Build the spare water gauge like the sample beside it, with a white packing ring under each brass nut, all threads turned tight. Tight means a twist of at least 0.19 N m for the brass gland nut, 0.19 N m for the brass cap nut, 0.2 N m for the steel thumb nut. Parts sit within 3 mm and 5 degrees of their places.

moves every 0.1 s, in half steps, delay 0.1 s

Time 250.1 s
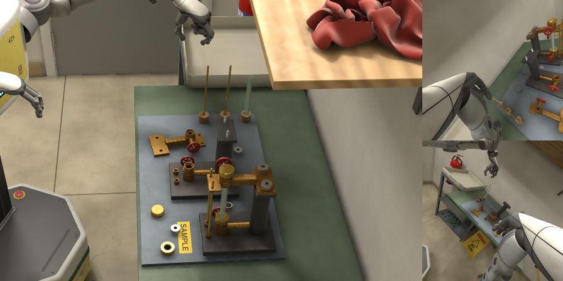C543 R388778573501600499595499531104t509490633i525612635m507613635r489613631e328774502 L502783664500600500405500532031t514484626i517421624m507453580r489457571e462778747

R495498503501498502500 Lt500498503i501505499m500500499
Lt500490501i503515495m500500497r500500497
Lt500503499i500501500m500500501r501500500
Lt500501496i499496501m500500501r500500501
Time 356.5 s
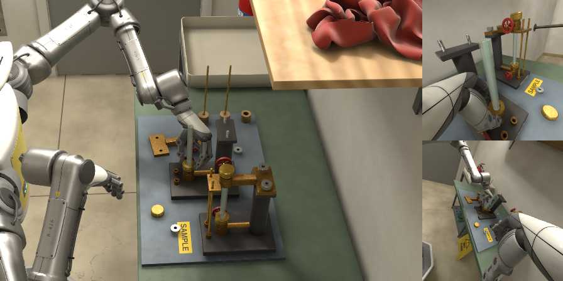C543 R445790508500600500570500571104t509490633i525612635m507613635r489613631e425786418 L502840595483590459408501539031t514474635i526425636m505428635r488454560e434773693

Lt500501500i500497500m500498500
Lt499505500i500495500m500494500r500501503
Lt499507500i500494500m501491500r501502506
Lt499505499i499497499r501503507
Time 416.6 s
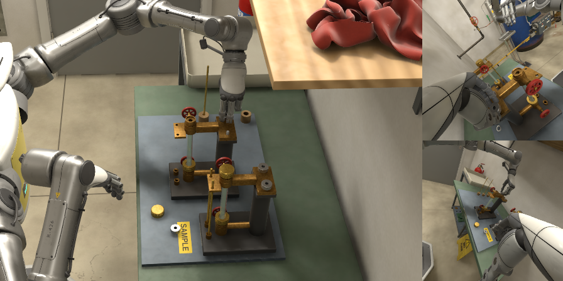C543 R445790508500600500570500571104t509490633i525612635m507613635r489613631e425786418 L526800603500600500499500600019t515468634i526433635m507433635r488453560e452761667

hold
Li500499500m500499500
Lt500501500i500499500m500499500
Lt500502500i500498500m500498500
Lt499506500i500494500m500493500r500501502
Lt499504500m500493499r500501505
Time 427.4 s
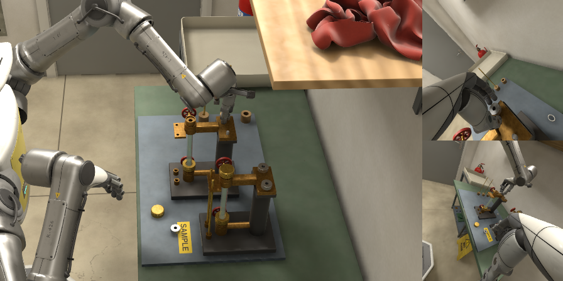C543 R445790507500600500570500571104t509490633i525612635m507613635r489613631e425785418 L526800603500600500490500400033t514474634i525424635m507425636r489456571e445729618

hold
hold
hold
Lt500499500m500502500
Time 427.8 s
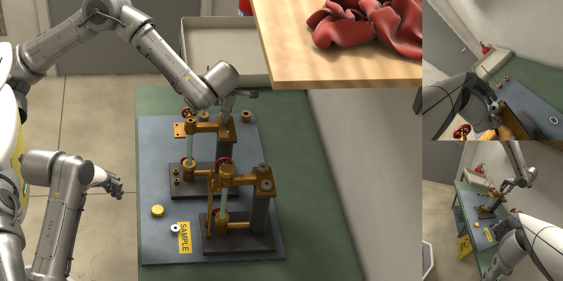C543 R445790507500600500570500571104t509490633i525612635m507613635r489613631e425786418 L526800603500600500491500400033t514474634i525424635m507425636r489456571e445729617

Lt501495500i500503500m500505500
Li500504500m500506500
Lt501495500m500506500
Lt500499500i500504500m500506500
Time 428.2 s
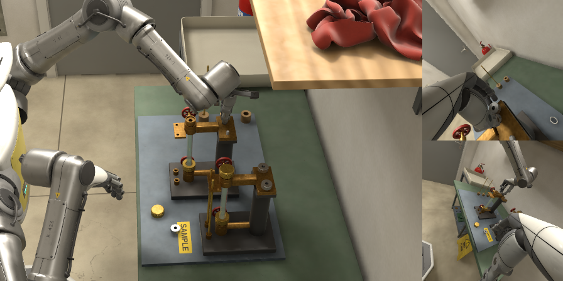C543 R445790507500600500570500571104t509490633i525612635m507613635r489613631e425786418 L526801603500600500491500400027t515471634i525427635m507429636r489456571e445729617

Lt500501500i500504501m500501500
Li500504500
Li500505500
Li500506500
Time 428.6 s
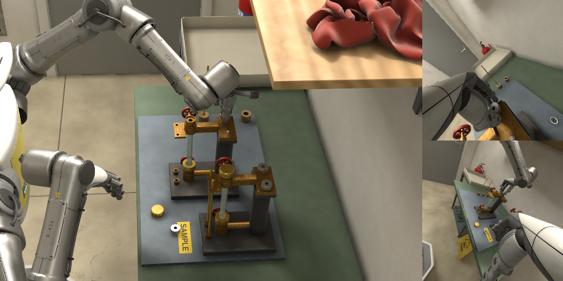C543 R445790508500600500570500571104t509490633i525612635m507613635r489613631e425786418 L526800603500600500491500400024t515471634i525431636m507431636r489456571e445729617

Lt500497500i500501500m499502499
Lt501492498i500503498m499505498r500500499
Lt501486496i499505497m499507497r500500497
L497498502500502500500t501487497i499506498
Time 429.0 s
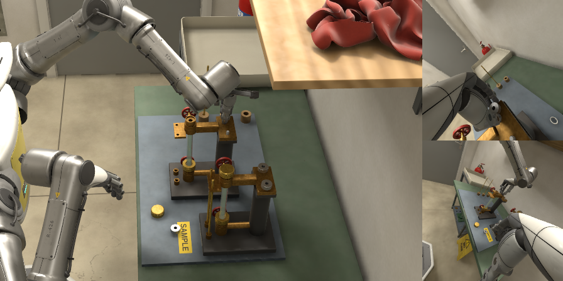C543 R445790507500600500570500571104t509490633i525612635m507613635r489613631e425786418 L526800603500600500491500400021t515470634i526433635m506432635r489456571e445729617

L497498502500522500500t500491498i499505499m500505498r500500497
L497498502500546500500t500491498r500500497
L498496504499570498500t500491498r500500497
L498498504499588498500t500491498r500500497e467472579
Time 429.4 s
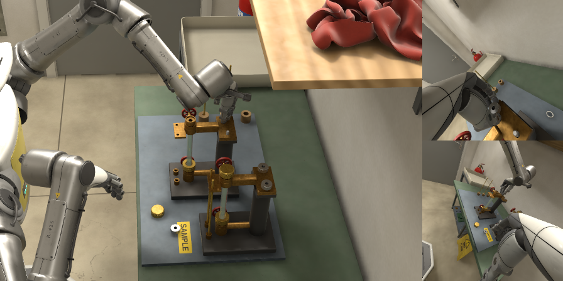C543 R445790507500600500570500571104t509490633i525612635m507613635r489613631e425786418 L526801603500600500468500405020t515469634i526433635m506433635r489456567e443727621

L498498504499596498500t500489497i499505498m500505498r500499497
L497498502500596500500t500487497i499506498m500506498r500499497
L497498502500596500500t500486496i499507498r500499497e479512604
L498498504497598499500t500487497
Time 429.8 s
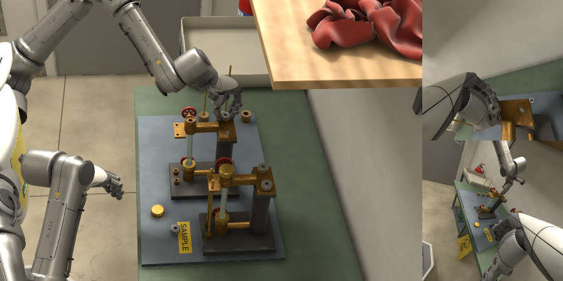C543 R445790508500600500570500571104t509490633i525612635m507613635r489613631e425786418 L526801603500600501414500449019t515469634i526433635m506433635r489455563e436723641

L498498504497598499500t500487497r500499498e488534599
L498498504497598499500t500487497
L497498502498596501500t500487496r500498499
L498498504498596501500t500488496m500507497
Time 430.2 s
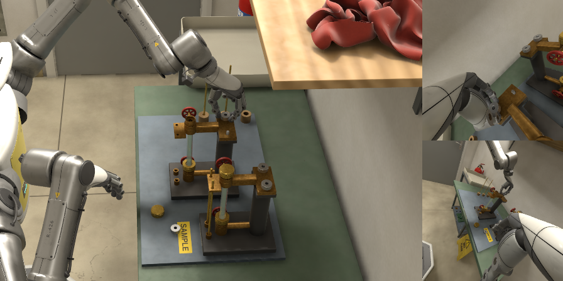C543 R445790508500600500570500571104t509490633i525612635m507613635r489613631e425786418 L526801603500600501402500520019t515468634i526433635m506433635r489454561e433729661

L498498504497596499500t499488496
L499498503497596499500t499488497
L498498504498596501500t499488497e556588509
L498498504499596503500t499487497
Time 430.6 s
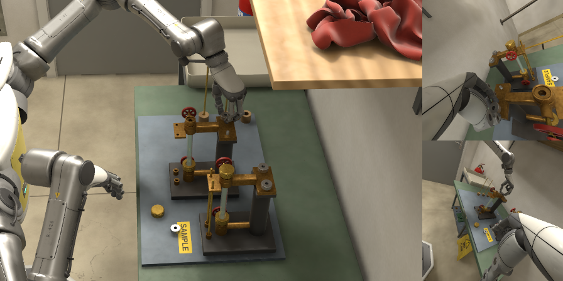C543 R445790508500600500571500571104t509490633i525612635m507613635r489613631e425786418 L526801603501600501440500580019t515468634i526433635m506433635r489453560e438745673

L499498503499588503500t499488497
L498498504497572502500t499488496e554548453
L497498502498544501500t499488496
Lt499488496
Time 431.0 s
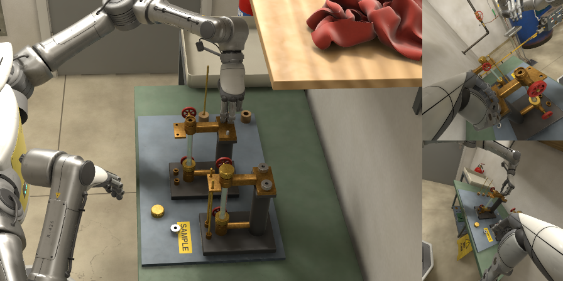C543 R445790507500600500570500571104t509490633i525612635m507613635r489613631e425786418 L526801603501600500494500600019t516468634i526433636m507433635r489453560e450759668

L497498502501504502500t499488497
Lt498490498i498507498m500506498
Lt498493498i499506498m500505498
Lt498492498
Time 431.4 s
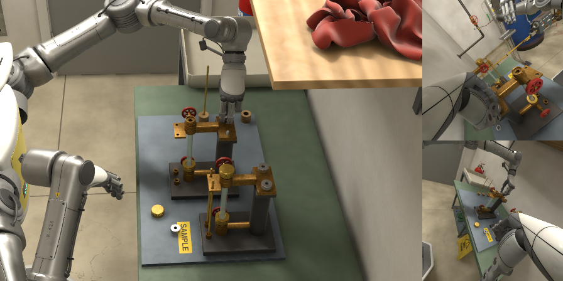C543 R445790508500600500570500571104t509490633i525612635m507613635r489613631e425786418 L526801603501600500498500600019t515468634i526433636m507433635r489453560e451760666

L498498504t498492498i499505498m500504498
Lt499495499i499503499m500503499
L498496504t500499500i500501500m500501500
Lt500501500i500500501m500499500
Li500499500
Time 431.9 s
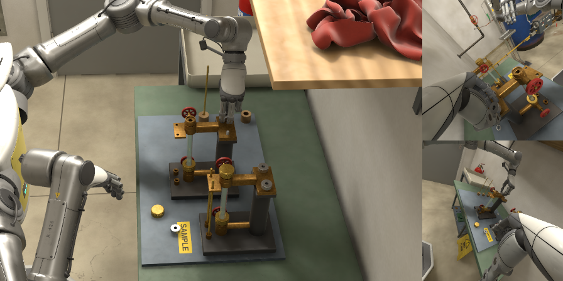C543 R445790507500600500570500571104t509490633i525612635m507613635r489613631e425786418 L526800603500600500498500600021t515469634i526432636m507432636r489453560e451760666

Lt500501500m500499500
Lt500501500i499499499m500499500
Lt499504500i499496500m500496500
Li499493499m500493499r500502504
Li500494500m500495500r500501505
Li500497500r500501506
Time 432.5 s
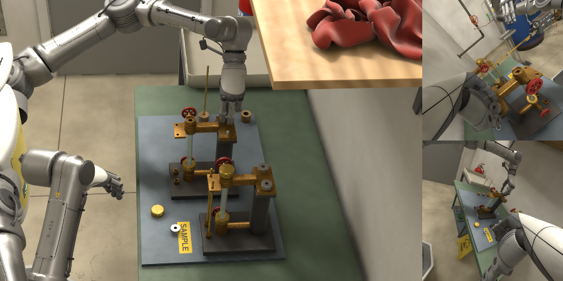C543 R445790508500600500570500571104t509490633i525612635m507613635r489613631e425786418 L526800603500600500498500600029t515473634i525427635m507428635r489454561e451760666

L497496502r500501506
L497492502i500501500r500501505
L497490502500490500500r500502504
L497490502500466500500
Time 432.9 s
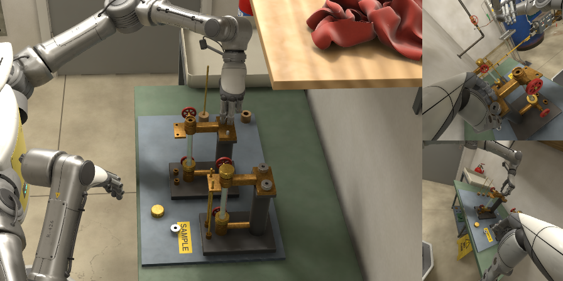C543 R445790508500600500570500571104t509490633i525612635m507613635r489613631e425786418 L526800603500600500498500600033t515474634i525424635m507425636r489455569e451759666

L497492502500440500500
L497496502499418498500e448444534
L497498502499408498500
L494498501499404498500
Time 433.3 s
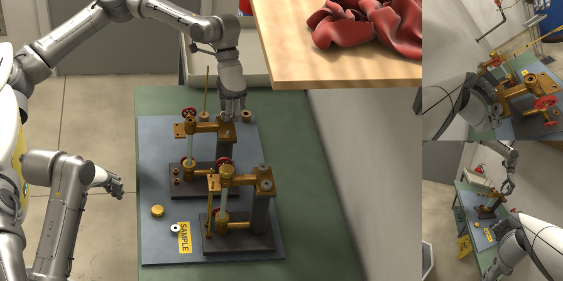C543 R445790508500600500570500571104t509490633i525612635m507613635r489613631e425786418 L526799603500600501458499591033t515474634i525425635m507425636r489457571e444752672

L496498500499402498500e453410470
L497498499499404498500
L497498499499404498500
L498498501501402497500e489436416
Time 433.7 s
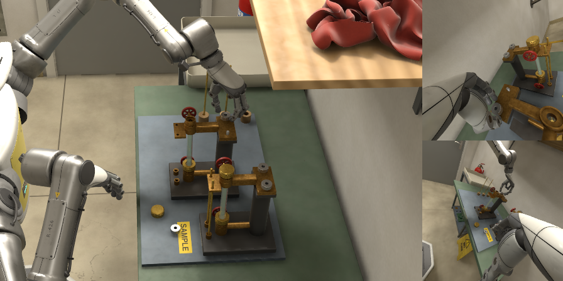C543 R445790508500600500570500571104t509490633i525612635m507613635r489613631e425786418 L526799603499600500409499540033t515474634i525425635m507425636r489457571e433733667

L498498501501402497500
L498498501502402499500e510462397
L499498503502402499500
L498498501503402498500e524488385
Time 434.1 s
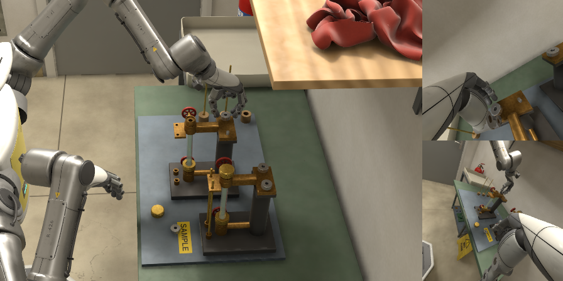C543 R445790507500600500570500571104t509490633i525612635m507613635r489613631e425786418 L526799603500600499408499460033t515474634i525425635m507425636r489457571e433721643

L497500502503402501500
L497498502503402501500
L497502502503408501500e541534398
L496510500503422501500
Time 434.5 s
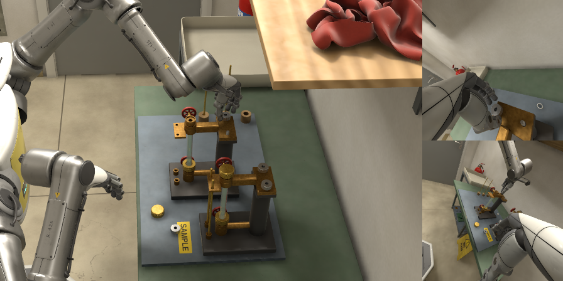C543 R445790507500600500570500571104t509490633i525612635m507613635r489613631e425786418 L526798603500600499450499413033t515474634i525425635m507425636r489457571e438722627

L496512498503442501500
L496508500501470502500
hold
hold
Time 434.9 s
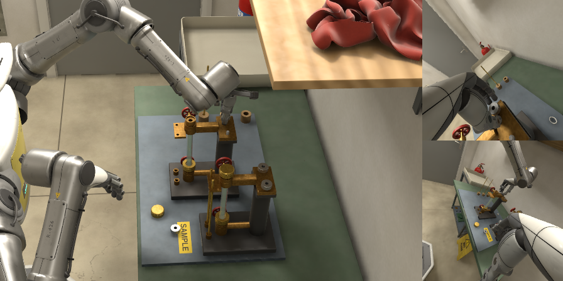C543 R445790507500600500571500571104t509490633i525612635m507613635r489613631e425785418 L526801603500600500491500400033t515474634i525425635m507425636r489457571e444728615

L497498502
Lt500498500i500503500m500503500
Lt501496500i500505500m500505500
Lt501496500i500505500m500506500
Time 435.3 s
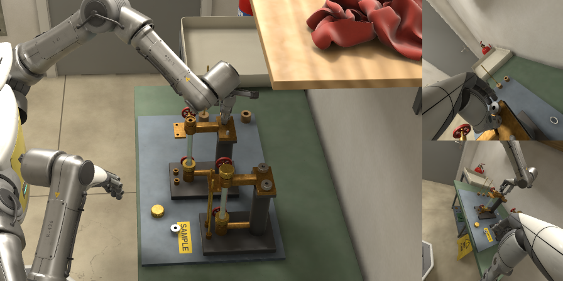C543 R445790507500600500570500571104t509490633i525612635m507613635r489613631e425786418 L526801603500600500492500400032t515474634i525425635m507425636r489457571e444729615

Lt501496500i500505500m500506500
Lt501497500i500505500m500506500
Lt500499500i500505500m500506500
Lt500501500i500503500m500500499
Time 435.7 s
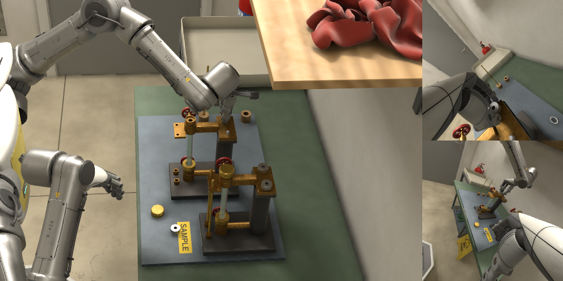C543 R445790507500600500570500571104t509490633i525612635m507613635r489613631e425786418 L526801603500600500491500400021t515470634i526432636m507433636r489457571e444729615

Lt500495499i500502499m500503498
Lt501489497i499504498m500505497r500500497
Lt501486497i499505498m500507498
L497498502500510500500t501490498i499504499m500506498r500500497
L498498504500534500500t501491498r500500497
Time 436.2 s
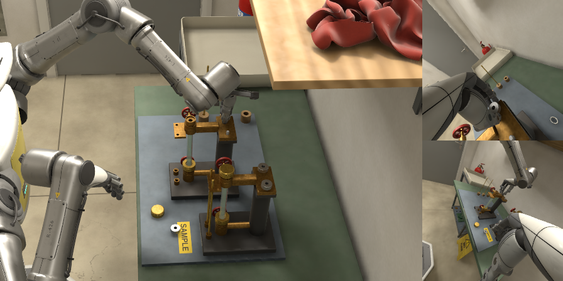C543 R445790507500600500570500571104t509490633i525612635m507613635r489613631e425786418 L526801603500600500492500400019t515468634i526433635m507433635r489457569e444729615

L498498504499558498500t500491498r500500497e477472543
L498498504499580498500t501491498r500500497
L498498504499592498500t501489497i499505499r500499497
L498498504500596500500t501487496i499506498m500506497r500499497e471484598
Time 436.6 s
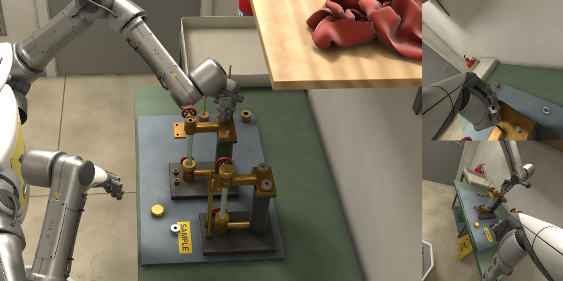C543 R445790507500600500570500571104t509490633i525612635m507613635r489613631e425786418 L526801603500600500453500412020t515469634i525433635m507433636r489457565e439723625

L498498504498596501500t501486496m500507497r500499497
L497498502497596499500t501486496r500499498e480514606
L497498502497598499500t501487496r500499498
L497498502497598499500t501487496r500499499e494538598
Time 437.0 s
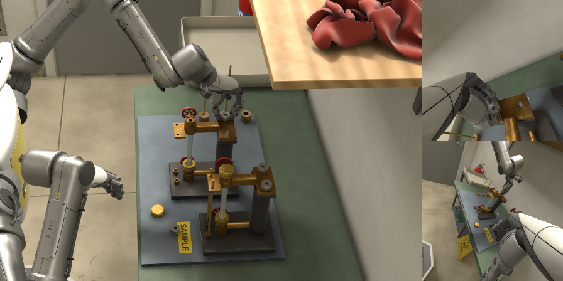C543 R445790508500600500570500571104t509490633i525612635m507613635r489613631e425786418 L526801603500600501406500465019t515468634i525433635m507433635r489455562e433722646

L498498504497596499500t501487497r500498499
L498498504497594499500t501487497
L499498503498594501500t501488497
L499498503498594501500t501488496
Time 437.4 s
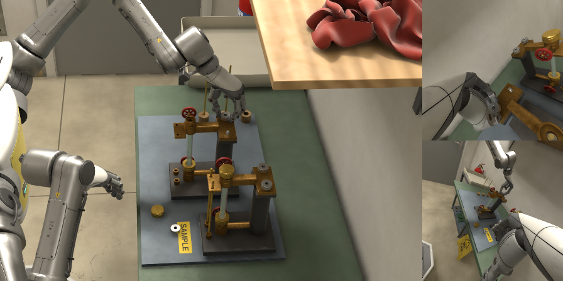C543 R445790508500600500570500571104t509490633i525612635m507613635r489613631e425786418 L526801603500600501407500536019t516468634i526433635m507433635r489453560e433731665

L498498504498596501500t501487496
L498498504498598501500t501487496e558592504
L498498504497594502500t501487497
L497496502497582502500t501488497i499507498
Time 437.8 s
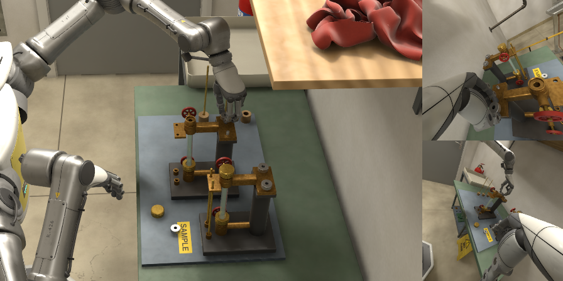C543 R445790508500600500571500571104t509490633i525612635m507613635r489613631e425786418 L526801603501600502454499589019t516468634i526433635m507433635r489453560e442750673

L498498504498562501500t501488497e547540457
L497498502499532503500t501487496
Lt501488497
Lt501487496
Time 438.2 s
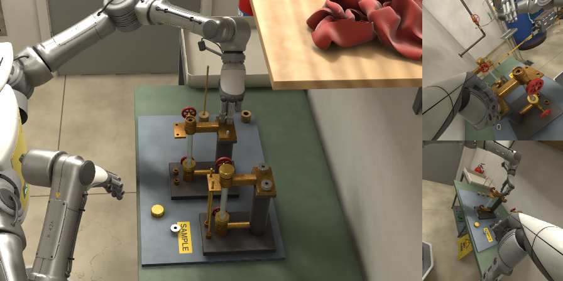C543 R445790507500600500570500571104t509490633i525612635m507613635r489613631e425786418 L526801603501600500497500600019t516468634i526433635m507433635r489453560e451759667

L498498504500500500500t501487496
Lt500492498i499504499m499505498
L497496502t500498500i500501500m500501500
Lt500501500i500499500m500499500
hold
Lt500501500i500499500m500499500
Lt500501500i500499500
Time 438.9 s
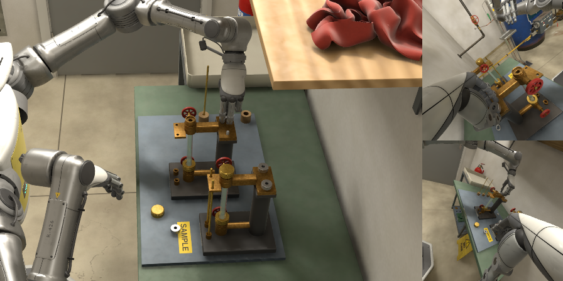C543 R445790508500600500570500571104t509490633i525612635m507613635r489613631e425786418 L526801603500600500497500600023t515470634i526431636m507431636r489453560e451759666

Lt499504500i500496500m500496500
Lt499505500i500494500m500492499r500502504
Lt499504500m500494499r500503507
Lt500501500r500503507
Lr500501506
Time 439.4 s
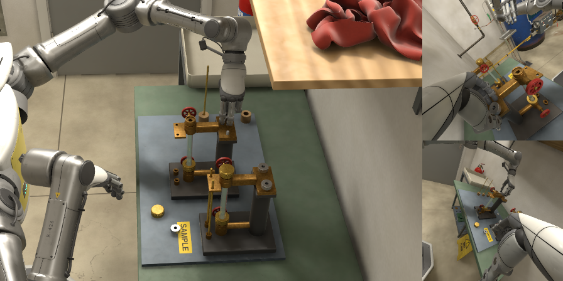C543 R445790508500600500570500571104t509490633i525612635m507613635r489613631e425786418 L526801603500600500497500600034t514474634i526425636m507424635r489456565e451759666

L498494504r500500504
L498490504500492500500r500500503
L497488502500468500500
L497490502500444500500e464464530
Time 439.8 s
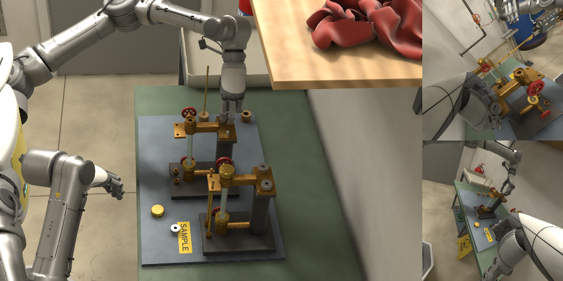C543 R445790507500600500570500571104t509490633i525612635m507613635r489613631e425786418 L526799603500600500492500600033t515474634i526425636m507424635r489456570e451759667

L497494502499422498500e451444531
L496496500499408498500
L496498500499404498500
L496498500499404498500e452406468
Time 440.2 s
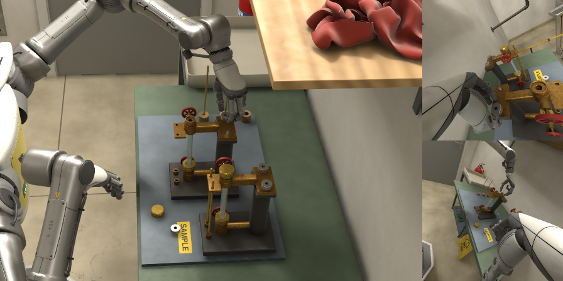C543 R445790508500600500570500571104t509490633i525612635m507613635r489613631e425786418 L526799603499600500437499577033t515474634i526425636m507424635r489456571e440747672

L496498500499404498500
L496498500501402497500
L498500501502402499500e486434411
L498498501502402499500
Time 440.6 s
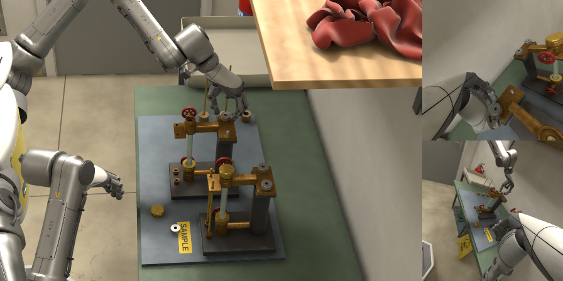C543 R445790507500600500570500571104t509490633i525612635m507613635r489613631e425786418 L526799603499600500401499516033t515474634i526425636m507424635r489456571e431728662

L499498503501404497500e507462395
L499498503501404497500
L499496503502402499500
L497498502503402501500e532506383
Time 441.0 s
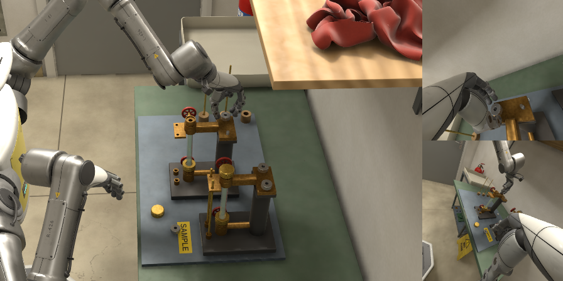C543 R445790507500600500570500571104t509490633i525612635m507613635r489613631e425786418 L526799603500600498416499446033t515474634i526425636m507424635r489456571e432719641

L497498502503402501500e542526395
L497500499503406501500e552546422
L496510500503420501500
L497514502503440501500
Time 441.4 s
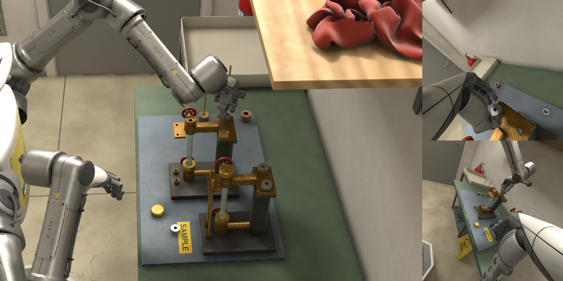C543 R445790507500600500571500571104t509490633i525612635m507613635r489613631e425786418 L526799603501600499471499404033t515474634i526425636m507424635r489456571e440723622

L496508500501468502500
hold
hold
hold
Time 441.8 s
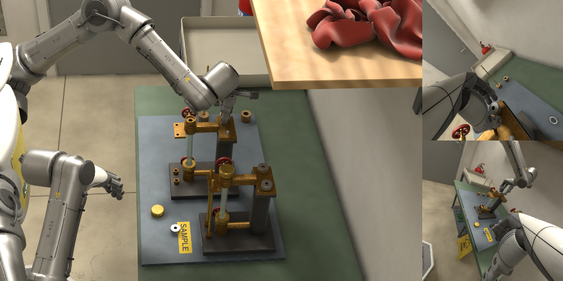C543 R445790507500600500570500571104t509490633i525612635m507613635r489613631e425785418 L526801603500600500491500400033t515474634i526425636m507424635r489456571e444728616

Lt500498500i500503500m500502500
Lt501496500i500506500m500504500
Lt501496500m500504500
Lt501496500i500506499m500504500
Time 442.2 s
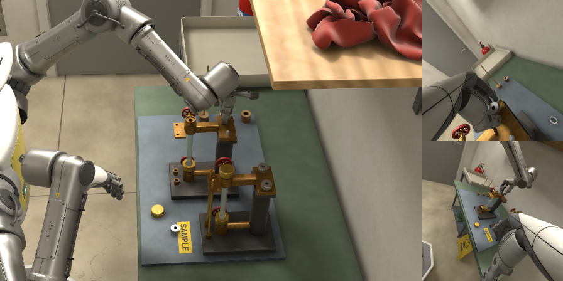C543 R445790507500600500570500571104t509490633i525612635m507613635r489613631e425786418 L526801603500600500491500400027t515471634i526429636m507427635r489456571e445729616

Lt501497500i500506499m500504500
Lt500501500i500505500m500504500
Li499499500m500504500
Li499499500m500505500
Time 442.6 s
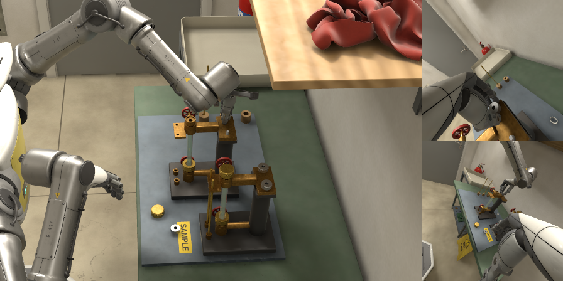C543 R445790507500600500570500571104t509490633i525612635m507613635r489613631e425786418 L526801603500600500491500400022t515471634i526433636m507431635r489456571e445729616

Lt500495499i499503499m500501499
Lt501490498i499506499m500503498r500500498
L498498501500508500500t501491498r500500497
L497498502500530500500t501491498i499506498m499504498r500500497
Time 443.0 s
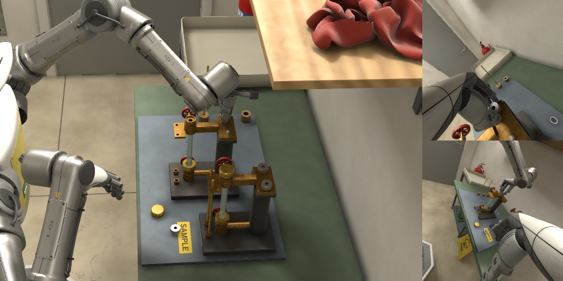C543 R445790507500600500570500571104t509490633i525612635m507613635r489613631e425786418 L526801603500600500489500401020t515469634i525433636m507432635r489456569e444728616

L498498504500556500500t500491498r500500497
L498498504499578498500t500491498r500500497e471470565
L498498504499592498500t500490498m500504499r500500497
L497498502499596498500t501488497i499506498r500499497
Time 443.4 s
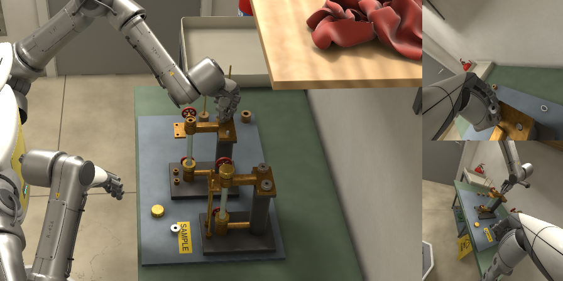C543 R445790507500600500570500571104t509490633i525612635m507613635r489613631e425786418 L526801603500600500447500415020t515469634i525434635m506433634r489456566e440723625

L498498504498598501500t500487497i499508498m500505499r500499497e476498603
L498498504498598501500t500487496m500505498r500499497
L497498502499596498500t500487496r500499497
L498498504497596499500t500487497e491538597
